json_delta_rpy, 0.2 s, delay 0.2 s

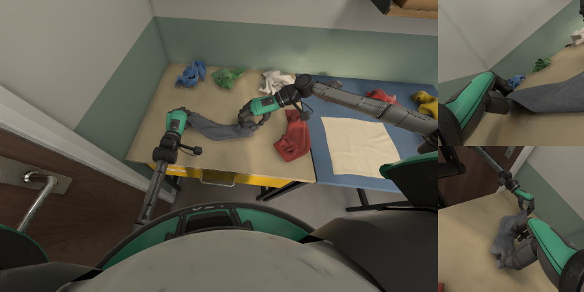R 439 -188 836, 1 21 -98, 5 98 21, 53, tips 15 14 124, 21 81 125, 4 82 125, -12 79 122, -27 81 109. L 521 67 818, 68 -18 -71, -69 17 -71, 0, tips 17 -42 123, 21 -58 125, 4 -55 125, -13 -51 122, -28 -53 109. Base. Head -8 57. Camera 103 -9 1321, 46 -7 -88, -13 -99 1

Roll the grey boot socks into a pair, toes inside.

{"right": {"position": {"x": -0.3, "y": -1.7, "z": -7.8}, "rotation": {"roll": -0.9, "pitch": 0.1, "yaw": 0.1}, "grip": 0.41, "thumb": {"thumb_x": -0.9, "thumb_y": -1.7, "thumb_z": 0.7}, "index": {"index_x": 0.0, "index_y": 0.0, "index_z": 0.8}, "middle": {"middle_x": 0.0, "middle_y": -0.7, "middle_z": 0.8}, "ring": {"ring_x": 0.0, "ring_y": -2.0, "ring_z": -1.0}, "little": {"little_x": 0.0, "little_y": -2.1, "little_z": 0.0}}}
